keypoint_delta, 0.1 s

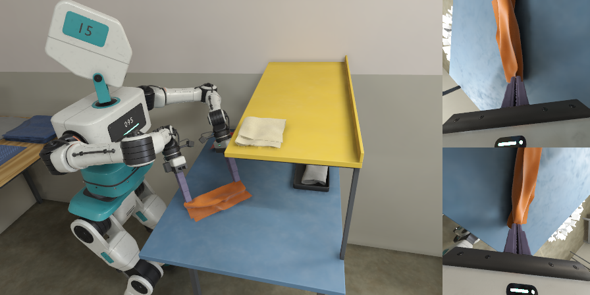R -197 783 928, 23 88 -41, 43 -47 -77, 2. L -7 784 1034, 22 89 -40, -44 46 77, 2. Base. Camera 841, -4 52 85, 100 9 0

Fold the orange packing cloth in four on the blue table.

R492515516502498496498502503 L492514516501498494497502501 B500500500
